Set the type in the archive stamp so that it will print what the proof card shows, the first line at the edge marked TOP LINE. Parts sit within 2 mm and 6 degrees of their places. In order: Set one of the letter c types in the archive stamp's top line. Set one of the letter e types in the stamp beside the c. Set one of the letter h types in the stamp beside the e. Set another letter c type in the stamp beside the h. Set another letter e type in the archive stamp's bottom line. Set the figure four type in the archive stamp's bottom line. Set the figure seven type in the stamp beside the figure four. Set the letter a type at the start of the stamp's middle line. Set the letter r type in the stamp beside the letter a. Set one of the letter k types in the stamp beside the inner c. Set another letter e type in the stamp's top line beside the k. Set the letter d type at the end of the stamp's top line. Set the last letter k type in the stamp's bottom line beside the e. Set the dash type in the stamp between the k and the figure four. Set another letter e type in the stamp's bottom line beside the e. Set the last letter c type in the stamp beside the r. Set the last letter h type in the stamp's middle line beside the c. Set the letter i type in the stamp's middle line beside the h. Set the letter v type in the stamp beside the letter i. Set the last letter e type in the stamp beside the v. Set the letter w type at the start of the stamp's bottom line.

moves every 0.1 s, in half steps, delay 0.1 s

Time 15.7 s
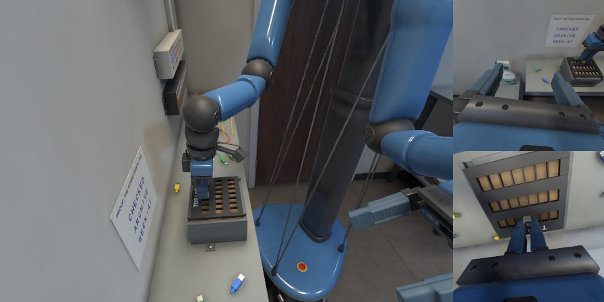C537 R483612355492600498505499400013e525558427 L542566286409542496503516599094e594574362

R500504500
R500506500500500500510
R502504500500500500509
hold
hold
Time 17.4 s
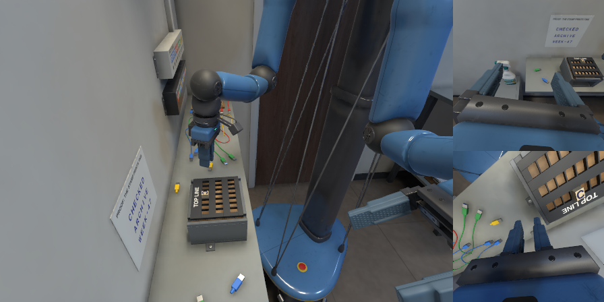C537 R484606384493600498464496407022e532569446 L542566286409542496503516599094e594574362

R504512607496556497500
R500512606498554498500
R496510607498554498500
R490510606498554498500
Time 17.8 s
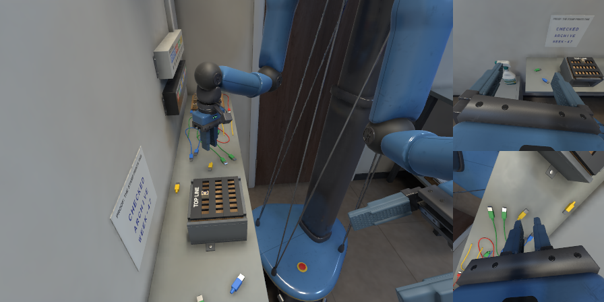C537 R485609408494600498428494431022e540573462 L542566286409542496503516599094e594574362

R485510603498554498500
R479508602498554498500
R475508603500556500500
R475510603500556500500
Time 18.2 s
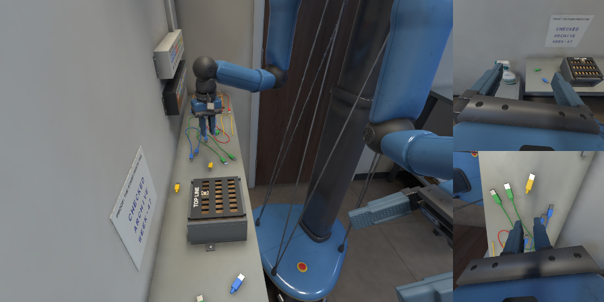C537 R481611431495600498406495466022e549574471 L542566286409542496503516599094e594574362

R478510604498554498500
R486510605498554498500
R490510606500554498500
R494510607500554498500
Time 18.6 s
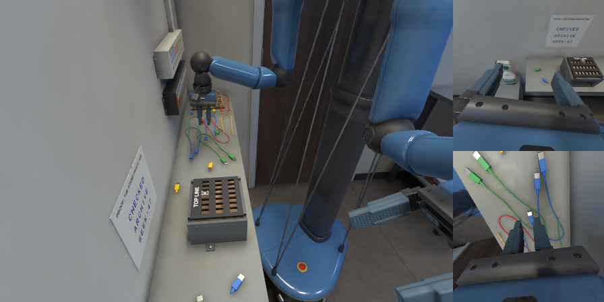C537 R478613454496600498400497508022e554574473 L542566286409542496503516599094e594574362

R497510604500552498500
R503508584502544500500
R509506563502534500500
R513504556500528498500
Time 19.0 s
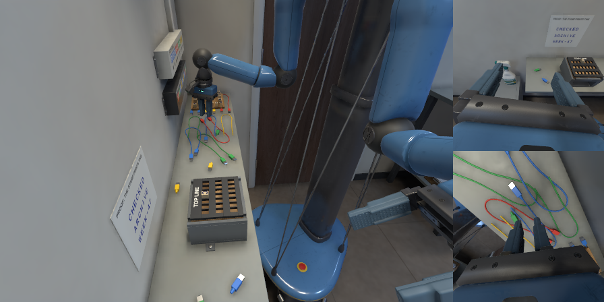C537 R478615474497600499410498543022e557574472 L542566286409542496503516599094e594574362

R516504559500528498500
R519508577502538498500
R519510598500548498500
R517510606500554498500
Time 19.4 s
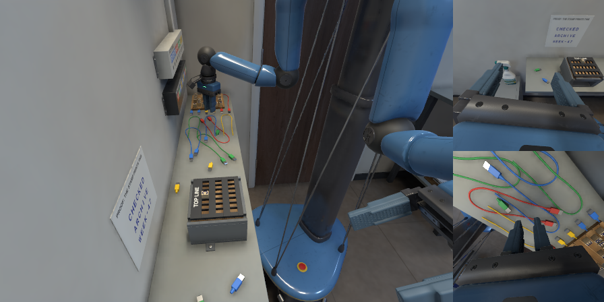C537 R482616490498600499425499566022e559574470 L542566286409542496503516599094e594574362

R515508605500556498500
R509508602500554498500
R504508601502554498500
R511508596502554498500
